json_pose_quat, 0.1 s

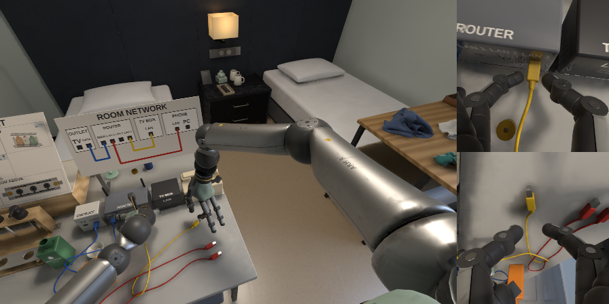R 570 -55 858, -19 29 -94, -85 -53 0, 22, tips 0 -21 145, 23 102 129, 0 19 147, -23 102 129. L 639 128 834, 70 6 -71, 7 -100 -2, 20, tips 0 20 144, 23 -91 138, 0 -18 147, -23 -89 139. Base. Camera 135 -27 1540, 69 -24 -68, -33 -95 0
{"right": {"position": [0.570, -0.055, 0.858], "rotation": [0.085, -0.861, 0.477, 0.155], "gripper": 0.022, "thumb": [0.000, -0.021, 0.145], "index": [0.023, 0.102, 0.129], "middle": [0.000, 0.019, 0.147], "ring": [-0.023, 0.102, 0.129]}, "left": {"position": [0.639, 0.128, 0.834], "rotation": [0.021, -0.925, -0.027, -0.378], "gripper": 0.020, "thumb": [0.000, 0.020, 0.144], "index": [0.023, -0.091, 0.138], "middle": [0.000, -0.018, 0.147], "ring": [-0.023, -0.089, 0.139]}, "base": [0.000, 0.000, 0.000]}

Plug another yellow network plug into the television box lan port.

{"right": {"position": [0.569, -0.053, 0.845], "rotation": [0.081, -0.861, 0.477, 0.155], "thumb": [0.000, -0.020, 0.145], "middle": [0.000, 0.018, 0.147]}, "left": {"position": [0.622, 0.127, 0.856], "rotation": [0.022, -0.925, -0.029, -0.378], "gripper": 0.021, "thumb": [0.000, 0.020, 0.145], "index": [0.023, -0.101, 0.130], "middle": [0.000, -0.019, 0.147], "ring": [-0.023, -0.101, 0.130]}}
